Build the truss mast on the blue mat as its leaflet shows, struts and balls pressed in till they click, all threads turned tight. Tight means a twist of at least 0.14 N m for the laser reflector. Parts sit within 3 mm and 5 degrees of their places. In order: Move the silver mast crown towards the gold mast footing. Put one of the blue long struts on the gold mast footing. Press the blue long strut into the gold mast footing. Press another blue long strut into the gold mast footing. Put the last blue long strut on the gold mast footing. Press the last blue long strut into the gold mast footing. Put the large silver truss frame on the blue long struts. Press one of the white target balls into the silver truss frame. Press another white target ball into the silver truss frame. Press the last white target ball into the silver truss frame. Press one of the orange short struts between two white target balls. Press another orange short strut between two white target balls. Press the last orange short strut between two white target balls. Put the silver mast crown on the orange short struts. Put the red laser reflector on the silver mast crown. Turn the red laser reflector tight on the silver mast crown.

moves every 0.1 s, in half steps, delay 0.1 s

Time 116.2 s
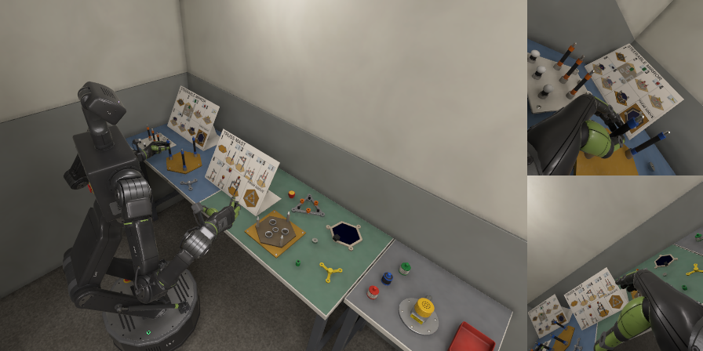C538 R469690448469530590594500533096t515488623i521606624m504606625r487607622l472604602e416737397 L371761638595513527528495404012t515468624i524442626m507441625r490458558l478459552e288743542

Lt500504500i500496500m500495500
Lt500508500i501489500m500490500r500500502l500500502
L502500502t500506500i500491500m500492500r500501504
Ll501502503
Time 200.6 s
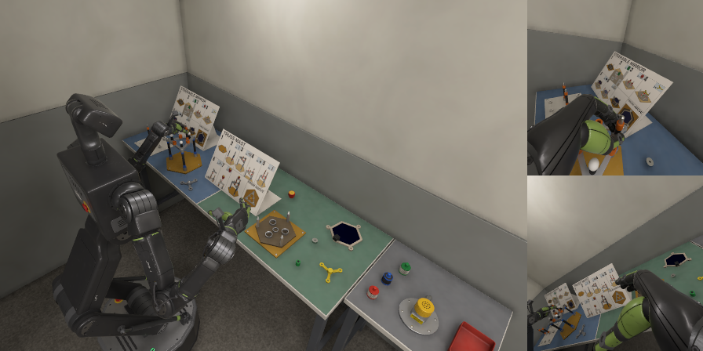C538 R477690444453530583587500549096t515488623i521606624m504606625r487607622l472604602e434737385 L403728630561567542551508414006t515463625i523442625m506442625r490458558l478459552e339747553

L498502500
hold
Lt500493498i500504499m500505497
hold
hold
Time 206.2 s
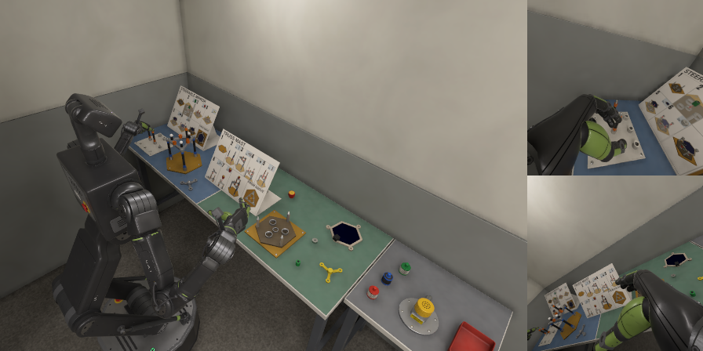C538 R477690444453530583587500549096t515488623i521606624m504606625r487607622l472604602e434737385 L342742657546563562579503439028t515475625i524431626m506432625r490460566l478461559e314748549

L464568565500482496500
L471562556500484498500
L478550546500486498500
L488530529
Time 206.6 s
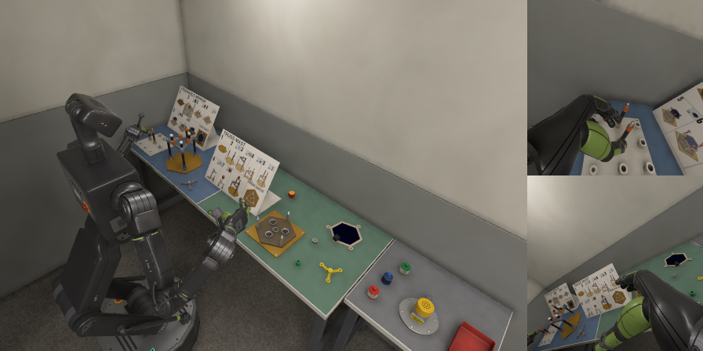C538 R477690444453530583587500549096t515488623i521606624m504606625r487607622l472604602e434737385 L333757671539562568587500450028t515475625i524431626m506432625r490460566l478461559e319747553

hold
hold
hold
hold
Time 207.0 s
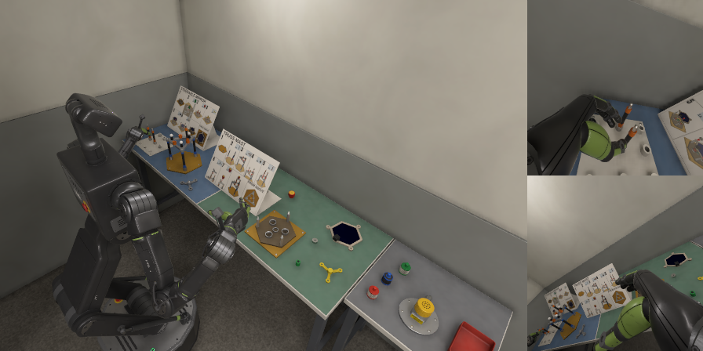C538 R477690444453530583587500549096t515488623i521606624m504606625r487607622l472604602e434737385 L332758672538562568587500451028t515475625i524431626m506432625r490460566l478461559e320746554

hold
hold
L502498500
hold
hold
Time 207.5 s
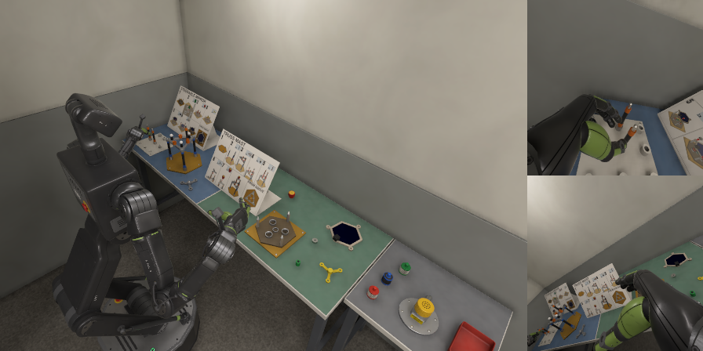C538 R477690444453530583587500549096t515488623i521606624m504606625r487607622l472604602e434737385 L333758672538562568587500451028t515475625i524431626m506432625r490460566l478461559e320746554

L505508510
L510516521
L512520525
L512520523502498500500
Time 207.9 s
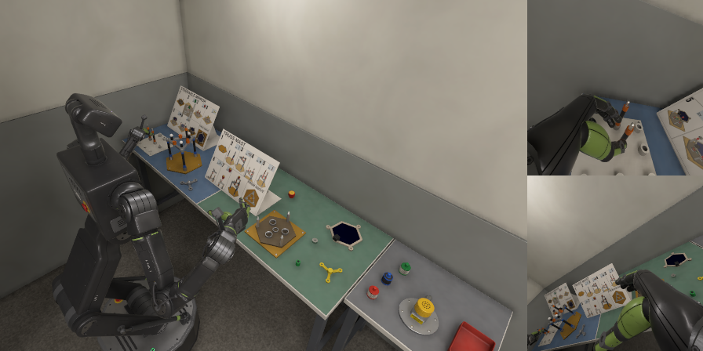C538 R477690444453530583587500549096t515488623i521606624m504606625r487607622l472604602e434737385 L334761676538562568587500451028t515475625i524431626m506432625r490460566l478461559e323745556

L512518523e512490519
L512518521
L507510513
hold
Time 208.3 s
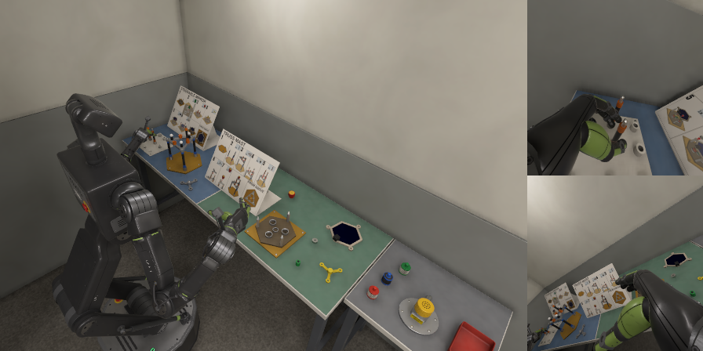C538 R477690444453530583587500549096t515488623i521606624m504606625r487607622l472604602e434737385 L337765680538561569588501452028t515475625i524431626m506432625r490460566l478461559e325743560

hold
L498498498
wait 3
L496498498
hold
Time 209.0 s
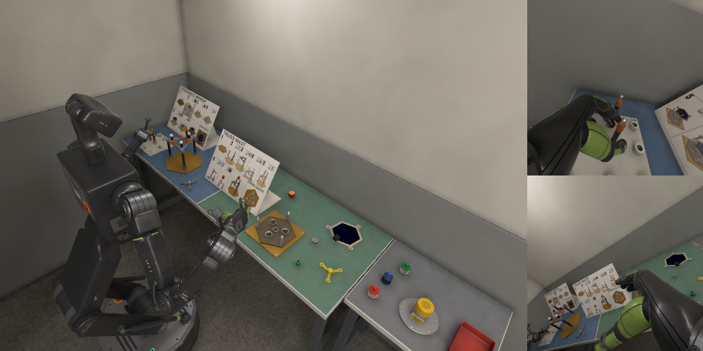C538 R477690444453530583587500549096t515488623i521606624m504606625r487607622l472604602e434737385 L337765680538562569588501452028t515475625i524431626m506432625r490460566l478461559e325743560

L498498500
hold
hold
Lt500494500i500506500m500505500
hold
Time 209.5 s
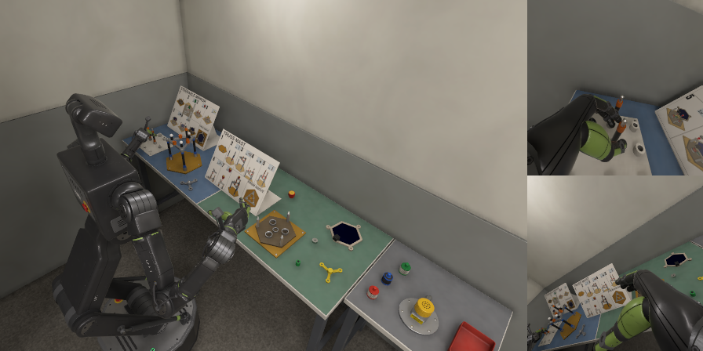C538 R477690444453530583587500549096t515488623i521606624m504606625r487607622l472604602e434737385 L336765680538562569588501452026t515473625i524433626m506433625r490460566l478461559e325743560

Lt500494500i499506500m500505500
Lt500494500i499506500m500505500
Lt500494500i500506500m500505500
Lt500494499i500506499m500505500
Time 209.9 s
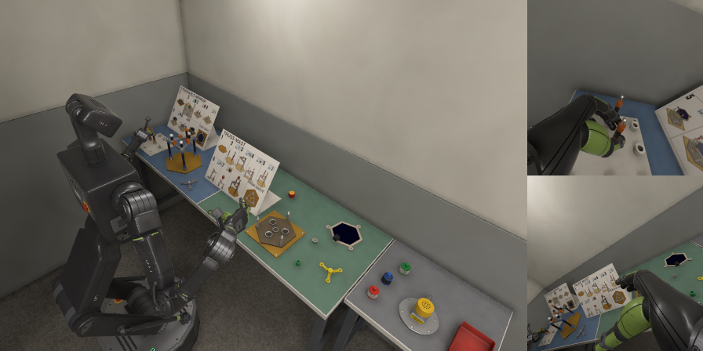C538 R477690444453530583587500549096t515488623i521606624m504606625r487607622l472604602e434737385 L336765680538562569588501452009t515465625i524441626m506441625r490460566l478461559e325743560

Lt500494499i500507499m500505500
Lt500498499i500502499m500501500
Lt501493498i499503499m500502499r500500499
Lt501490497i499503499m500502498r500500497l501499498
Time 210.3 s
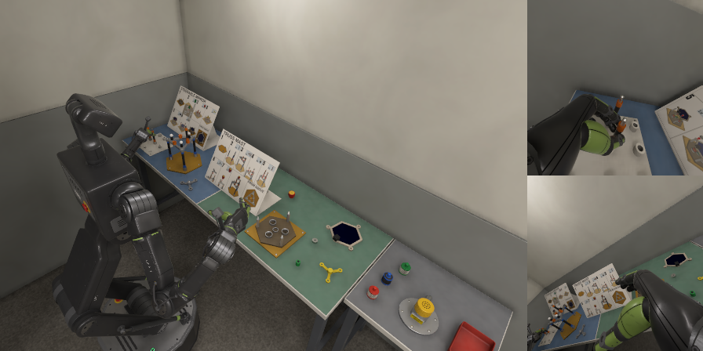C538 R477690444453530583587500549096t515488623i521606624m504606625r487607622l472604602e434737385 L336765680538562569588501452008t515465625i524443626m507442626r490460566l478461559e325743560

L500488500l501499497
L500468498i499505498m499503498r500500497
L500452498r500500497l500500498
L498448498r500500497l500500498
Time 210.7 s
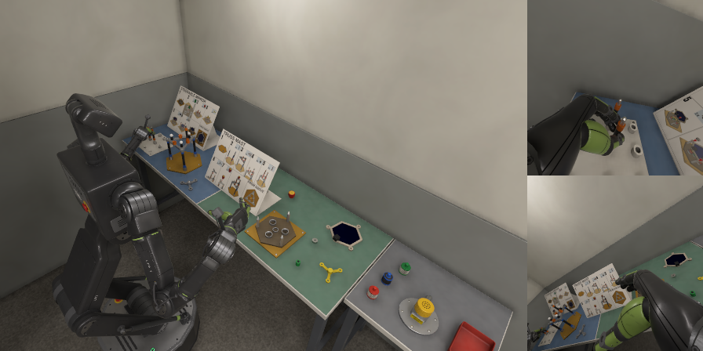C538 R477690444453530583587500549096t515488623i521606624m504606625r487607622l472604602e434737385 L336758679538562569588501452006t515464625i524443625m506442625r490460562l479460556e325743560

L506446495500502500500
L519446486500504500500i499504499m500503499r500499497l501499498
L538444473498506500500
L557442461498508500500e511506493
